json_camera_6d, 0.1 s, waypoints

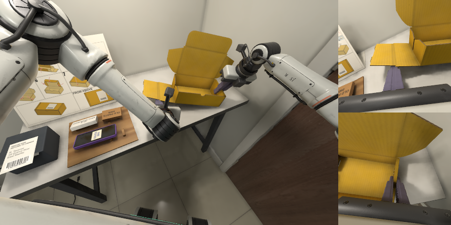R 243 -107 642, -22 30 93, 98 6 21, 9. L -51 -47 582, -16 -33 93, 98 4 19, 0. Base. Head 9 49. Camera 1208, 0 -66 -75
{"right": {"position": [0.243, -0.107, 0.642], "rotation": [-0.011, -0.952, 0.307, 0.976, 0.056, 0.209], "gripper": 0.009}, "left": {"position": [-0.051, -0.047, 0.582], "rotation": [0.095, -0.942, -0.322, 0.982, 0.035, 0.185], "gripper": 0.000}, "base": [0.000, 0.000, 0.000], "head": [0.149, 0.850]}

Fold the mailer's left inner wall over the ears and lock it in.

{"right": {"position": [0.242, -0.106, 0.642], "rotation": [-0.034, -0.954, 0.298, 0.985, 0.019, 0.174], "gripper": 0.000}, "left": {"position": [-0.058, -0.050, 0.579], "rotation": [0.040, -0.947, -0.317, 0.990, -0.005, 0.139], "gripper": 0.000}, "base": [0.000, 0.000, 0.001], "head": [0.147, 0.849]}
